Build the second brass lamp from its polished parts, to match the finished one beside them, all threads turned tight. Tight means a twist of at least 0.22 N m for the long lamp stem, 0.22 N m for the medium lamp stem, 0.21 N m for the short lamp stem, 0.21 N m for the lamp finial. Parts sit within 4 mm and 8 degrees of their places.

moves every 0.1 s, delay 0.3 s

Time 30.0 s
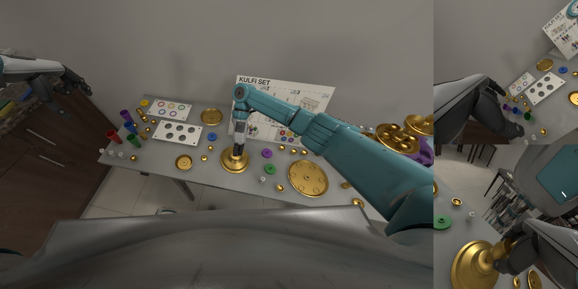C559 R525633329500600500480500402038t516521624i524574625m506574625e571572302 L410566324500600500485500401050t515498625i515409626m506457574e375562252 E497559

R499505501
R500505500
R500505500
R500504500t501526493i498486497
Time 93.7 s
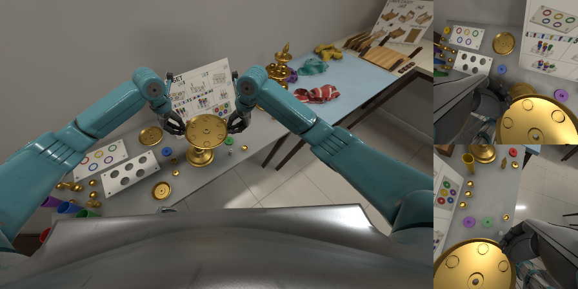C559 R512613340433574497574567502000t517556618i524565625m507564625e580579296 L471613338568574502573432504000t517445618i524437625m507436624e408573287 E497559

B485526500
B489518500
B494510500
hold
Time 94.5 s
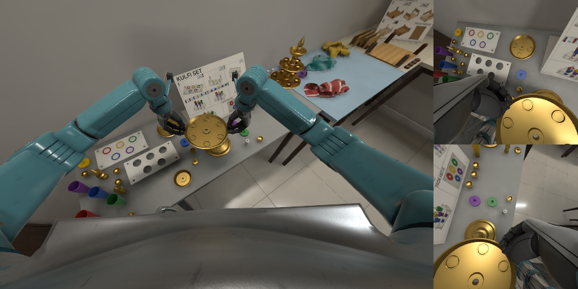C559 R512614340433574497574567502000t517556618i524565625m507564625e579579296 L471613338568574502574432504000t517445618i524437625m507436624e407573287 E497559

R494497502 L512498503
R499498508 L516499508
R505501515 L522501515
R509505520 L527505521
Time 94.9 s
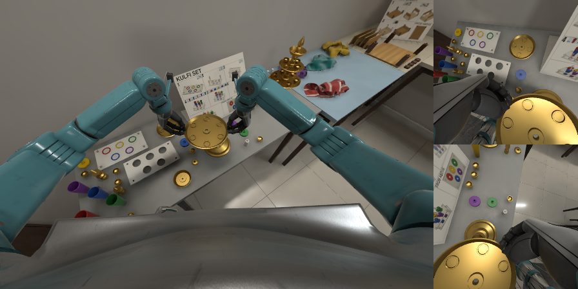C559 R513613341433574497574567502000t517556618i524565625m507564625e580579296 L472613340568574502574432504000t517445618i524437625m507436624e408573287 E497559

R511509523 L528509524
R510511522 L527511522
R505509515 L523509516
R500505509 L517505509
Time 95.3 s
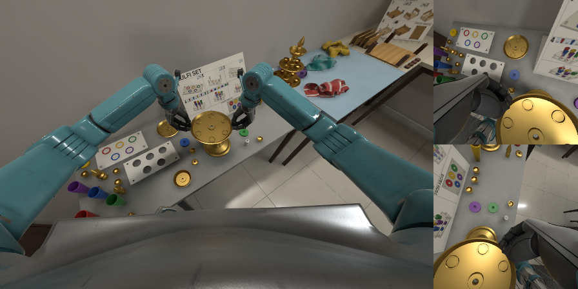C559 R520617350433574497574568502000t517556618i524565625m507564625e581577297 L479617348568574502573432504000t517445618i524437625m507436624e417572292 E497559

L512501504
R492498500
L509498499
hold
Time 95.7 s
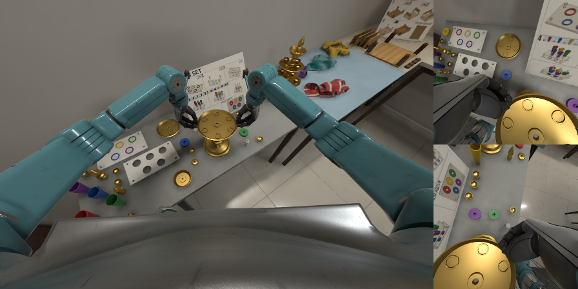C559 R523620354432574497574568502000t517556618i524565625m507564625e581576297 L482620352568574502573432504000t517445618i524437625m507436624e423572295 E497559

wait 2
R491500499 L509499499
R491503499 L509502499
R491504498 L509504499
R491503498 L509503499
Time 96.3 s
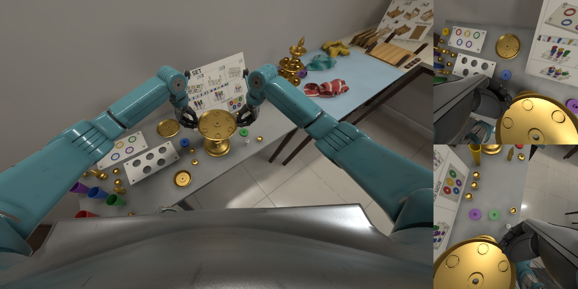C559 R523620354433574497574568502000t517556618i524565625m507564625e581577297 L482620352568574502574432504000t517445618i524437625m507436624e423572295 E497559

R491502499 L509502499
R491502499 L509502499
hold
hold
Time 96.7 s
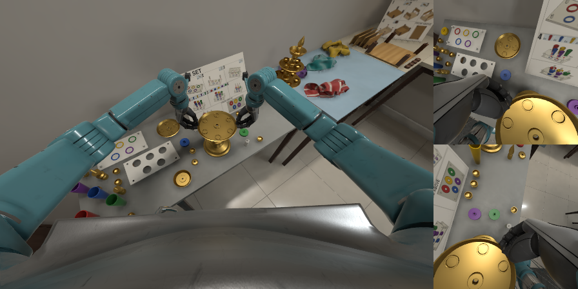C559 R523623354433574497574567502000t517556618i524565625m507564625e581577297 L482623352568574502573432503000t517445618i524437625m507436624e424573294 E497559

hold
R491500499 L509500499
R491503499 L509504499
R491507499 L509507499
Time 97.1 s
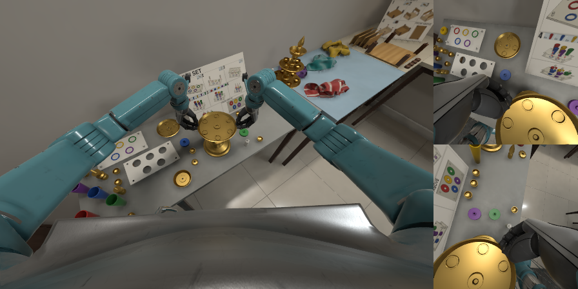C559 R523624354433574497574567502000t517556618i524565625m507564625e581578297 L482624352568574502574432503000t517445618i524437625m507436624e424573294 E497559

R492508499 L509508499
R491508499 L509508499
R491507498 L509507499
R491506498 L509505500
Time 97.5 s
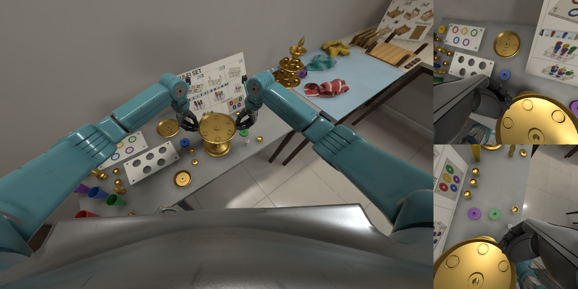C559 R523627354432574497574568502000t517556618i524565625m507564625e580579296 L482628352568574502573432503000t517445618i524437625m507436624e424574293 E497559

R491504499 L509503499
L509501499
R491499499
hold
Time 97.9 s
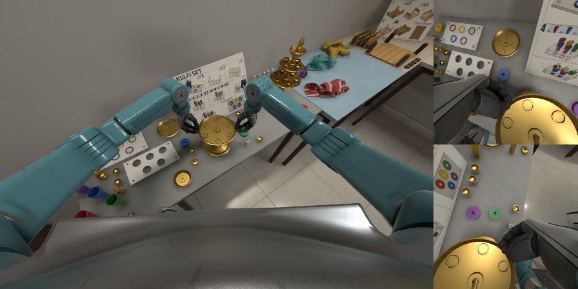C559 R523630354433574497574568502000t517556618i524564625m507564625e580580295 L482630352568574502573432503000t517445618i524437625m507436624e425575293 E497559

hold
Ri500496499m500496498 Lt500499500i499504499m500504499
Rt500501500i500500501m500500501 Lt500501500i500501500m500501500
Rt500499500i500501500m500501500 Li500499500m500499500
Rt500497501i500501500m500501500 Lt500503501i500499500m500499500
Rt500495501i500500499m500500499 Lt500504501i500499499m500499499
Rt500494501i499501499m500501499 Lt500505501i500499499m500499499
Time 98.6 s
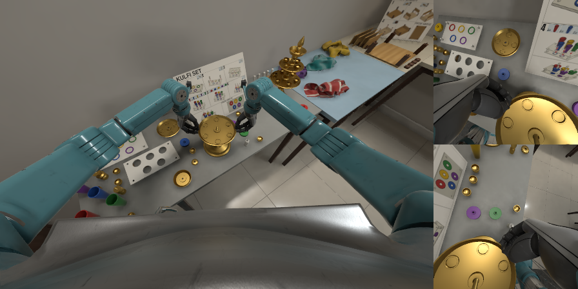C559 R523630354432573497573568503000t517557617i524568626m507567626e580580296 L482630352568573502573432503000t517444617i525434625m507433625e425576293 E497559

Rt499478505i499506500m500505500 Lt499521505i499494500m500494500
Rt498474506i499507500m499506500 Lt499524505i499494500m499494500
Ri500506500 Lt499521504i499494500m499495500
Rt499488502m499502500 Lt499512502i499497500m499497500
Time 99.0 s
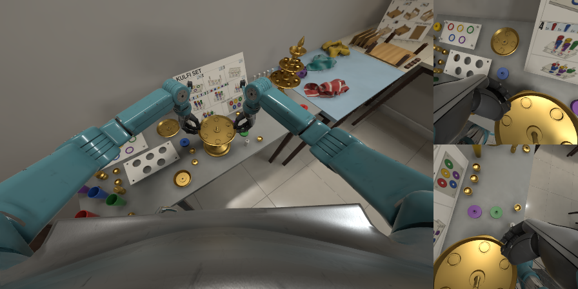C559 R521630354432573497573568503008t517548619i524572625m507571625e579580296 L483630352569573502573431503008t517452619i525430625m507429625e426576293 E497559

R506497500t500494501i500498500m500499500 L494497500t499506501i500501500m500501500
R518494501i500496500m500497500 L483494499t500504501i500504500m500503500
R521487501i500495500m500496500 L480487499i500505501m500505501
R515480500t500499500i500495500m500496500 L485479499i500504501m500505501
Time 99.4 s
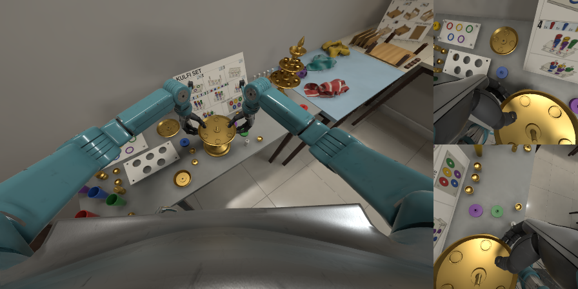C559 R522630354431573497573569503034t515527624i523577625m506575625e579580295 L483630352569572502572431503034t515473624i523425625m506424625e425576293 E497559

R508474500 L491474500i500503500e488489503
R507473500e509488505 L493473500e490488504
R506477500 L495477500e493490503
R504484501 L496484500
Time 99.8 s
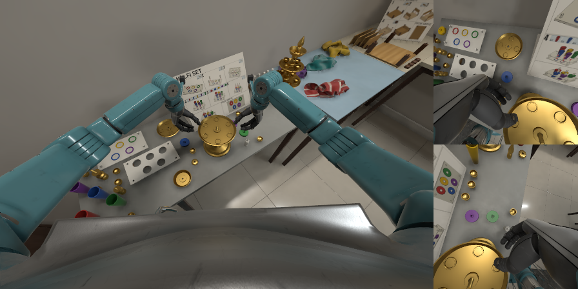C559 R528622354431573497572569503030t515525624i523570625m506570625e585578295 L476622352569572502572431502030t515475624i524430626m506430626e419573293 E497559

R501491500 L498491500
hold
hold
hold
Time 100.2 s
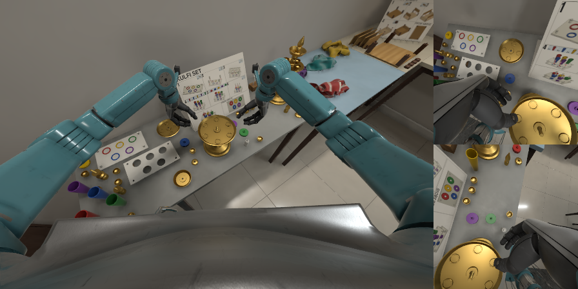C559 R530615354431573497573569503030t515525624i523570625m506570625e587574297 L475614352569572502572431503030t515475624i524431625m506431626e417570293 E497559

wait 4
L497497499500503501500
L492492498500508503500
L485485495501515507500
L478478493501521509500
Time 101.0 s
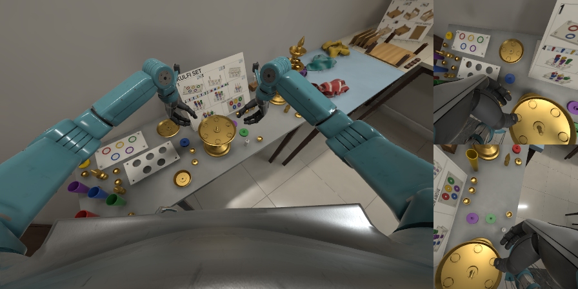C559 R530614354431573497573569503030t515525624i523570625m506570625e587574297 L475614352569572502572431502030t515475624i524431625m506431626e416570294 E497559

L473472491502525511500
L471470489504528512500e476470501
L471470488505530512500e471463499
L470470487506530511500e470465494
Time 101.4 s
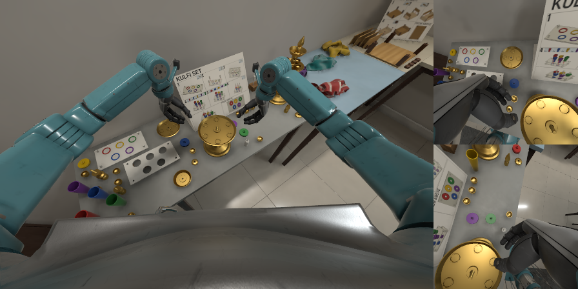C559 R530614354431573497572569503030t515525624i523570625m506570625e587574297 L467607349559579487577439483030t515475624i524431625m506431626e411563295 E497559

L469470487507529510500e470473488
L468470486508529509500
L466471484509529509500
L464471484510529508500
